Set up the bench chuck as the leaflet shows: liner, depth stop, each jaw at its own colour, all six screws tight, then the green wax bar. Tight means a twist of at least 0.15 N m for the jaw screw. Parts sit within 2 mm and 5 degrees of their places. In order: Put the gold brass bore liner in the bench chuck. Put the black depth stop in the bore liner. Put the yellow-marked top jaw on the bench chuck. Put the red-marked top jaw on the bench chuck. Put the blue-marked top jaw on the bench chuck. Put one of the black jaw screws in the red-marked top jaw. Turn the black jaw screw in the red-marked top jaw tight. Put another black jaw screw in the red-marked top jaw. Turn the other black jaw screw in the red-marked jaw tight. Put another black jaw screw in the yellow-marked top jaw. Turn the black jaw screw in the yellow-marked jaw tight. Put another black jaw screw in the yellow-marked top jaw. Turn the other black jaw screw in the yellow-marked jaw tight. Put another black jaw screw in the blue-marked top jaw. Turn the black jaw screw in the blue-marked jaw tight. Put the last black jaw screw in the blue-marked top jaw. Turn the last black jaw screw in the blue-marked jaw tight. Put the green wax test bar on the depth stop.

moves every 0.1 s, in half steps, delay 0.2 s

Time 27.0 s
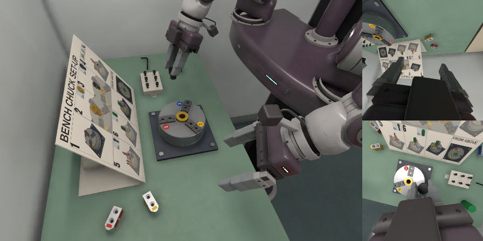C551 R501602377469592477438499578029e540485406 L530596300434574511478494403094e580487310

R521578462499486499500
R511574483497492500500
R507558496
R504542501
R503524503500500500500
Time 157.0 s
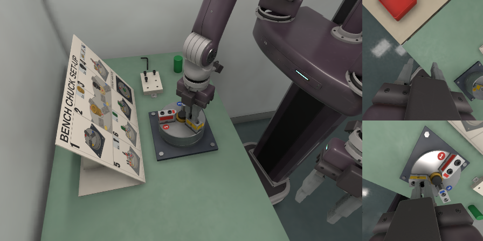C551 R517627356501600501431500573010e544512384 L570601280478594474422499563048e601485318

R500500500500616500500
R500500500500614500500
R500500500500616500500
R499500501500618500500
R499500501500616500500
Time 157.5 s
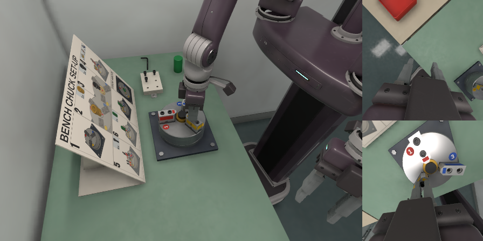C551 R518627356501600501521499598010e544512384 L570601280478594474422499563048e601485318

R499500501500614500500
R499500501500616500500
R499500501500616500500
R497500503500614500500
R499500504500608500500
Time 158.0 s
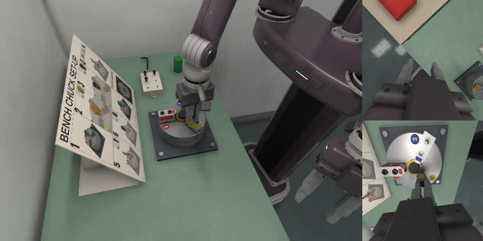C551 R517628355501600500599499516010e543512384 L570601280478594474422499563048e601485318

R500500503500568500500
R500500503
hold
R500500503500500500500
hold
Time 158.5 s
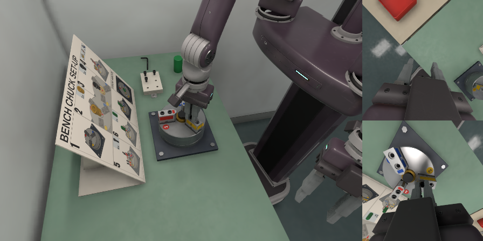C551 R517628355501600500590499456010e543512384 L570601280478594474422499563048e601485318

R500500503500494500514
R501500504500466500506
R503498506500432500500
R503496506499404501500
R501496504499386501500
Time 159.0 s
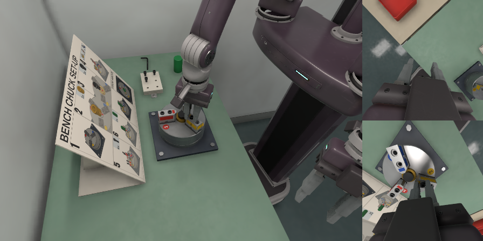C551 R517628356501600501598499478016e543513384 L570602280478594474422499563048e601485318

R501498501500380500500
R501498501500380500500
R500498503500382500500
R500498503499380499500
R501498501499378499500
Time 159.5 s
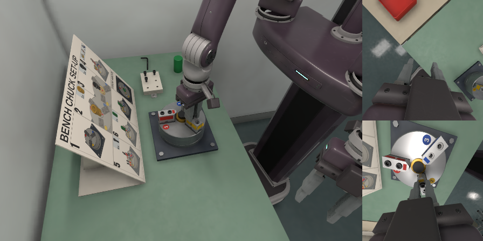C551 R517627356501600501565499576016e543512384 L570601280478594474422499563048e601485318

R501498501499378501500
R501498501499380501500
R500500503500378500500
R500500503500380500500
R500498503500380500500
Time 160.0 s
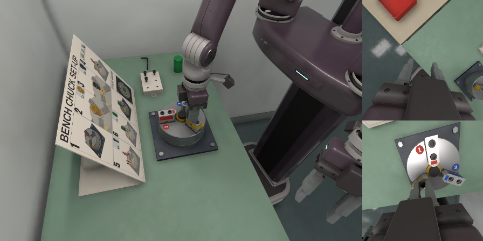C551 R517627356501600500469500595016e543512384 L570601280478594474422499563048e601485318

R503498503499380501500
R503498503499380501500
R501498501500380500500
R500498503500382500500
R500500503500378500500
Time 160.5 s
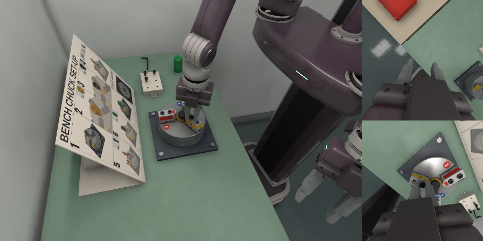C551 R517627356501600500400501504016e543512384 L570601280478594474422499563048e601484318

R501500501499378501500
R501498501499378501500
R501498504499382501500
R501498504500380500500
R501498501500380500500
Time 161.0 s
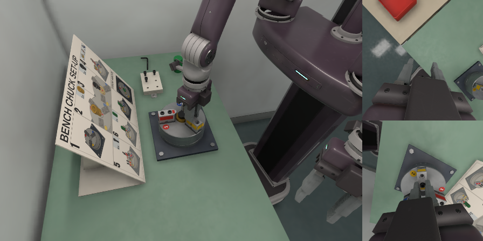C551 R517628356501600500454501411016e543512384 L570601280478594474422499563048e601485318

R501498501499380501500
R501500501499386501500
R500502503500430500500
R500502503500476500500
R501504501
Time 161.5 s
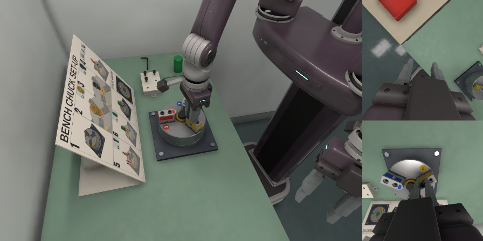C551 R517628356501600501547500412016e543513384 L570601280478594474422499563048e601485318

R503506503
hold
R503504503499500499500
hold
hold
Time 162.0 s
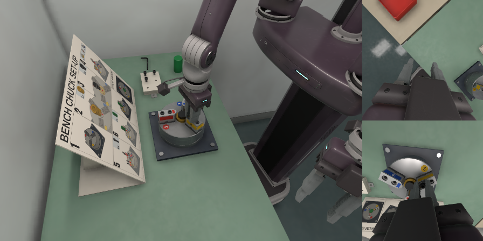C551 R517628356501600500549500413017e543513384 L570601280478594474422499563048e601485318

R501498504
R501492504
R501490501
hold
hold
hold
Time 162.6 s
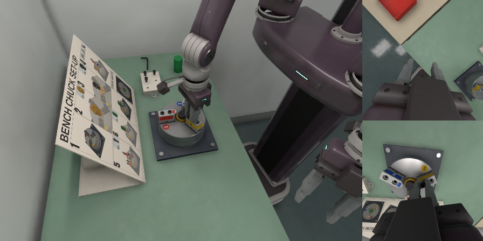C551 R517627356501600500549500413016e543512385 L570602280478594474422499563048e601485318

R500500503500534500483
R500500503500570500500
R501498501500596500500
R501498504500612500500
R500498503501620499500
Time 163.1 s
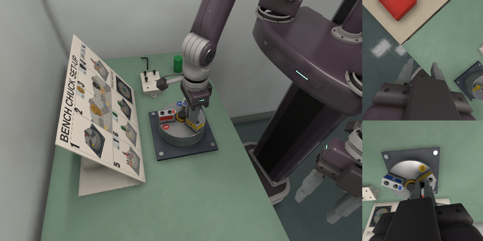C551 R517627356501600500517500401012e543512385 L570601280478594474422499563048e601485318

R501498501501620499500
R501498501500620500500
R501498501500620500500
R501498501501622499500
R501498501501620499500
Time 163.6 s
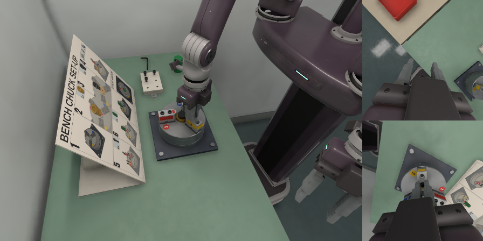C551 R517627356501600500420501440010e543512384 L570601280478594474422499563048e601485318

R501498501500620500500
R500498503500620500500
R500498503500620500500
R500498503500620500500
R500498503500622500500
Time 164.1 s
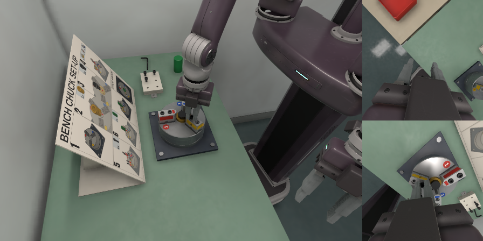C551 R517627356501600501411501546010e543512384 L570601280478594474422499563048e601485318

R500498503500620500500
R500498503500620500500
R500498503500620500500
R500498503500622500500
R500498503500620500500
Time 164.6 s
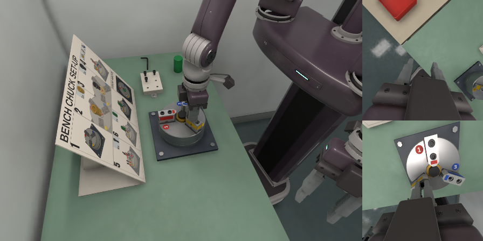C551 R517628356501600501503499600010e543512384 L570601280478594474422499563048e601485318

R500498503500620500500
R500498503500620500500
R500498503500622500500
R500498503500620500500
R500498503500620500500
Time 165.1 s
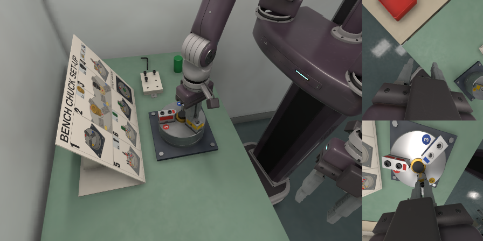C551 R517628356501600500586499550010e543512384 L570601280478594474422499563048e601485318

R500498503500612500500
R500498503500572500500
hold
R501498504500504500500
hold
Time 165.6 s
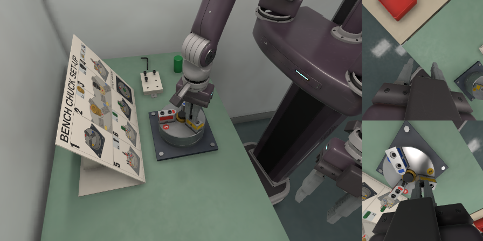C551 R517628356501600500590499456010e543512384 L570601280478594474422499563048e601485318

R501498504500494500514
R501498504500466500506
R500496503500434500500
R501496501500406500500
R501498501500388500500
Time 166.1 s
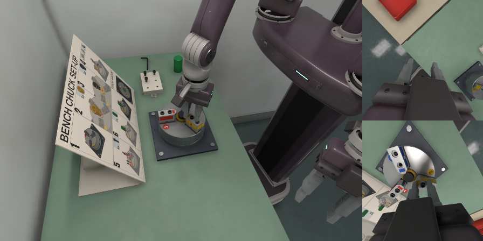C551 R517627356501600500598499479016e543512384 L570601280478594474422499563048e601484318

R501500501499382501500
R500498503499380501500
R501498504500380500500
R503498503500378500500
R501498501500378500500
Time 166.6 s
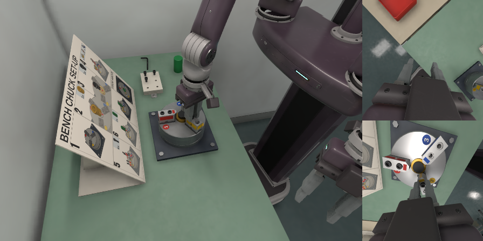C551 R517627356501600500573499568016e543512384 L570601280478594474422499563048e601485318

R501498501500380500500
R500500503500380500500
R500500503499380501500
R501498501497380500500
R501498501500380500500
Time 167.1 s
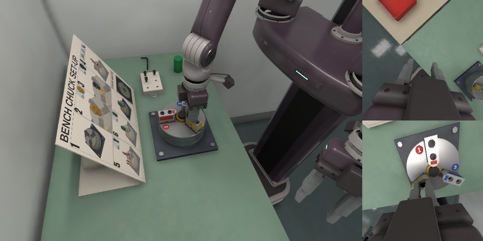C551 R517627356501600500459500591016e543512384 L570601280478594474422499563048e601485318

R500498503500378500500
R500498503500380500500
R501498501499378501500
R501498501499380501500
R501498504500380500500
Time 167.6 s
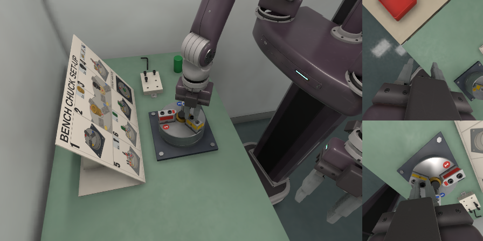C551 R517627356501600500401501514016e543512384 L570601280478594474422499563048e601485318

R501498504500378500500
R501500501499380501500
R501498501499380501500
R501498501499380501500
R500500503499380501500
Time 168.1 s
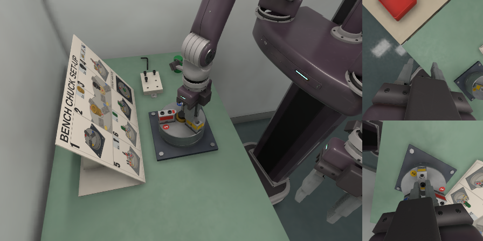C551 R517627356501600500454501411016e543512384 L570601280478594474422499563048e601485318

R500500503499380501500
R500500503500388500500
R501500501500430500500
R501500501500474500500
hold
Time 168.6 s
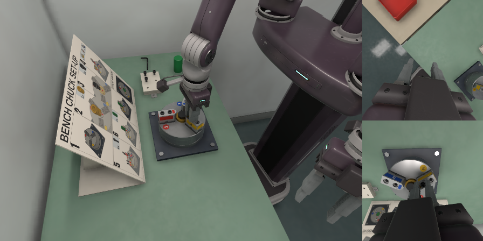C551 R517628356501600501547500412016e543513384 L570601280478594474422499563048e601485318

hold
R503498503499534501483
R503498503499570501500
R501498504500596500500
R501498504500612497500
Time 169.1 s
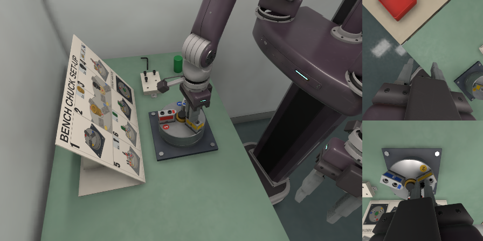C551 R517628356500600500534500406012e543512384 L570601280478594474422499563048e601485318

R501498504499620499500
R501498504500620500500
R501498501500622500500
R501498501501620499500
R501498501500620497500
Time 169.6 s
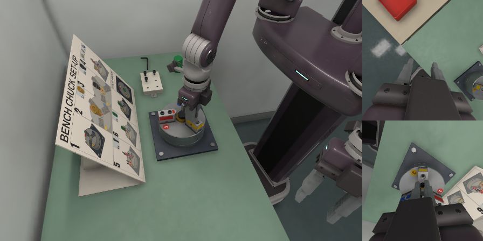C551 R517628356500600500435500424012e543512384 L570601280478594474422499563048e601484318

R501498501499622499500
R500498503500620500500
R500498503500620500500
R500498503500620500500
R500498503500620500500
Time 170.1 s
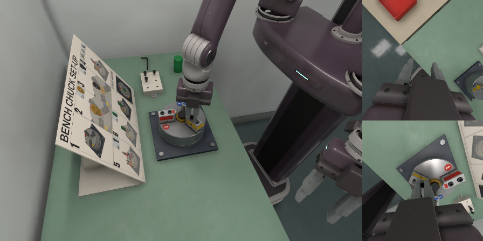C551 R517628356501600500407500536010e543512384 L570601280478594474422499563048e601485318

R500498503499622499500
R500498503499620499500
R500498503500620500500
R500498503500620500500
R500498503500622500500
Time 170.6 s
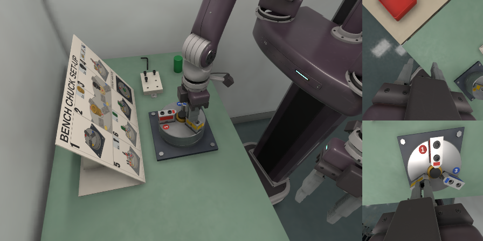C551 R517628356501600500492500600010e543512384 L570602280478594474422499563048e601485318

R500498503499622499500
R500498503499620499500
R500498503500620500500
R500498503500622500500
R500498503500620500500
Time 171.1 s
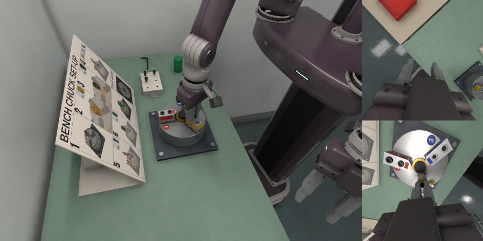C551 R517628356501600500580499560010e543512384 L570601280478594474422499563048e601485318

R500498503500620500500
R500498503501612499500
R501498504500570500500
R501498504500526500500
hold
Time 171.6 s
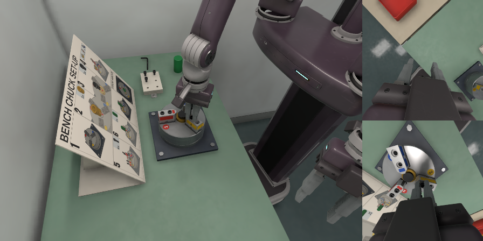C551 R517628356501600500590499457010e543512384 L570602280478594474422499563048e601485318

hold
R501496504500466500514
R500496503500430500506
R500496503500404500500
R501498501499388501500
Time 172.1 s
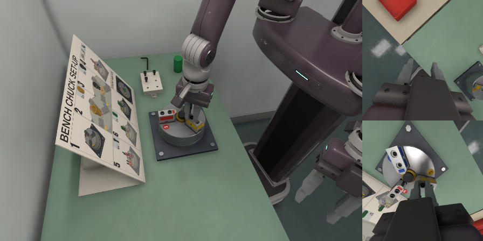C551 R517628356501600500596499471024e543512384 L570601280478594474422499563048e601485318

R501498501499380501500
R503498503499380501500
R500498503500380500500
R500498503500380500500
R501498501500378500500
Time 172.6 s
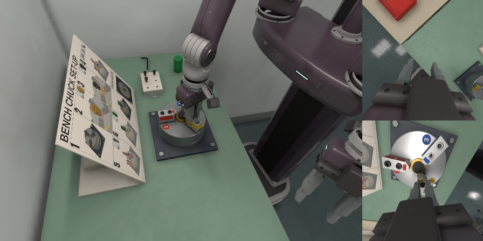C551 R517628356501600500573500568016e543512384 L570601280478594474422499563048e601485318

R501498501499380501500
R501498501499378501500
R501498504500380500500
R501498504500380500500
R500498503499380501500
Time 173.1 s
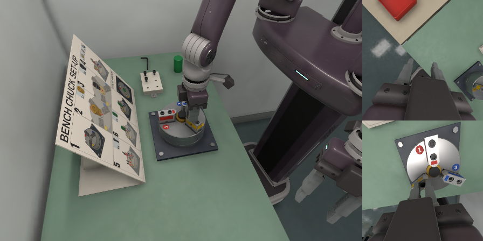C551 R517628356501600500470500595016e543512384 L570601280478594474422499563048e601485318

R501498501499382501500
R501498501500378500500
R501498501501378501500
R500498503499378501500
R500498503499382501500
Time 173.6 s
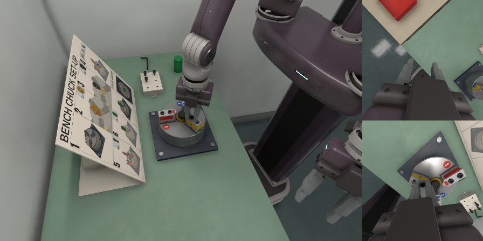C551 R517628356501600500400501502016e543512384 L570601280478594474422499563048e601485318

R500498503499380501500
R501498501499380501500
R501498501500380500500
R501500501501378501500
R501500501499380501500
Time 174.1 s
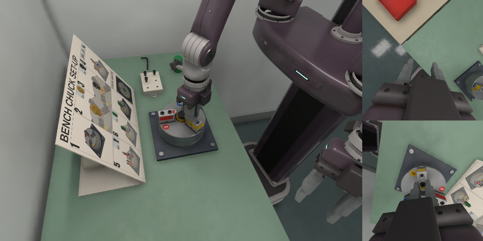C551 R517627356501600500454501411016e543512384 L570601280478594474422499563048e601485318

R501498504499380501500
R501498504499388501500
R501500501500428500500
R501500501500474500500
hold
